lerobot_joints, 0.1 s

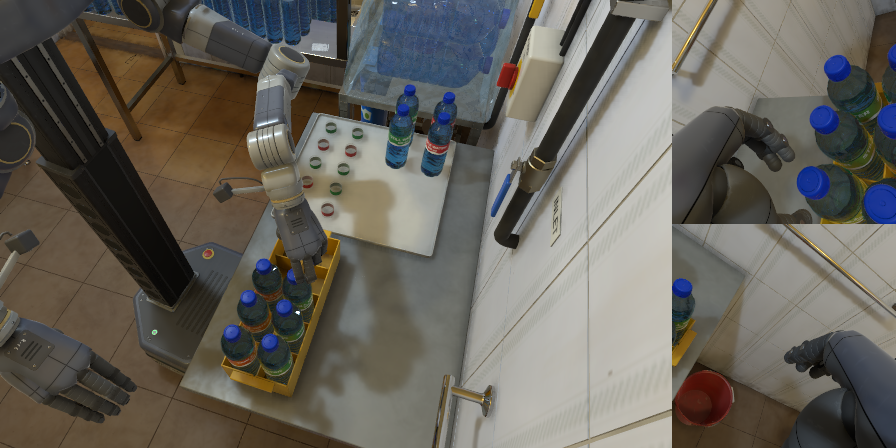R joints 88 63 -50 109 69 -97 2, 400 -431 357, 0 0 -100, 100 0 0, 96, tips 15 -12 123, 21 106 124, 4 106 125, -13 107 122, -28 104 102. L joints 4 67 -69 74 48 -67 21, 550 -105 240, 0 0 -100, -74 67 0, 43, tips 15 -18 124, 23 -76 125, 6 -76 125, -10 -40 66, -21 -39 59. Torso joints 730. Base. Camera 790 -457 995, -23 51 -83, 92 40 -1
{"right_j1.pos": 88.3, "right_j2.pos": 63.3, "right_j3.pos": -49.7, "right_j4.pos": 108.7, "right_j5.pos": 69.0, "right_j6.pos": -96.8, "right_j7.pos": 1.9, "right_grip.pos": 100, "right_thumb_x.pos": 14.9, "right_thumb_y.pos": -12.0, "right_thumb_z.pos": 123.1, "right_index_x.pos": 21.1, "right_index_y.pos": 105.6, "right_index_z.pos": 124.2, "right_middle_x.pos": 3.9, "right_middle_y.pos": 106.3, "right_middle_z.pos": 125.3, "right_ring_x.pos": -12.5, "right_ring_y.pos": 106.7, "right_ring_z.pos": 121.6, "right_little_x.pos": -28.1, "right_little_y.pos": 104.4, "right_little_z.pos": 102.2, "left_j1.pos": 4.4, "left_j2.pos": 66.6, "left_j3.pos": -68.5, "left_j4.pos": 73.8, "left_j5.pos": 48.2, "left_j6.pos": -67.2, "left_j7.pos": 20.7, "left_grip.pos": 45, "left_thumb_x.pos": 15.5, "left_thumb_y.pos": -17.6, "left_thumb_z.pos": 124.4, "left_index_x.pos": 23.4, "left_index_y.pos": -76.1, "left_index_z.pos": 125.4, "left_middle_x.pos": 6.1, "left_middle_y.pos": -75.6, "left_middle_z.pos": 125.5, "left_ring_x.pos": -9.7, "left_ring_y.pos": -40.3, "left_ring_z.pos": 66.3, "left_little_x.pos": -21.0, "left_little_y.pos": -39.0, "left_little_z.pos": 59.0, "t1.pos": 730.2, "forward.pos": 0.0, "left.pos": 0.0, "turn_left.pos": 0.0}

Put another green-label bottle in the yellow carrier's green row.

{"right_j1.pos": 88.2, "right_j2.pos": 63.6, "right_j3.pos": -49.5, "right_j4.pos": 108.7, "right_j5.pos": 69.3, "right_j6.pos": -97.0, "right_j7.pos": 2.2, "right_grip.pos": 100, "right_thumb_x.pos": 14.9, "right_thumb_y.pos": -12.0, "right_thumb_z.pos": 123.1, "right_index_x.pos": 21.1, "right_index_y.pos": 105.6, "right_index_z.pos": 124.2, "right_middle_x.pos": 3.9, "right_middle_y.pos": 106.3, "right_middle_z.pos": 125.3, "right_ring_x.pos": -12.6, "right_ring_y.pos": 106.7, "right_ring_z.pos": 121.6, "right_little_x.pos": -28.2, "right_little_y.pos": 104.3, "right_little_z.pos": 102.2, "left_j1.pos": 10.2, "left_j2.pos": 66.4, "left_j3.pos": -68.9, "left_j4.pos": 79.1, "left_j5.pos": 47.6, "left_j6.pos": -70.0, "left_j7.pos": 23.3, "left_grip.pos": 45, "left_thumb_x.pos": 15.3, "left_thumb_y.pos": -17.0, "left_thumb_z.pos": 124.4, "left_index_x.pos": 23.3, "left_index_y.pos": -76.0, "left_index_z.pos": 125.4, "left_middle_x.pos": 6.1, "left_middle_y.pos": -75.7, "left_middle_z.pos": 125.5, "left_ring_x.pos": -9.7, "left_ring_y.pos": -40.4, "left_ring_z.pos": 66.3, "left_little_x.pos": -20.6, "left_little_y.pos": -39.1, "left_little_z.pos": 59.4, "t1.pos": 728.3, "forward.pos": 0.0, "left.pos": -0.1, "turn_left.pos": 0.0}
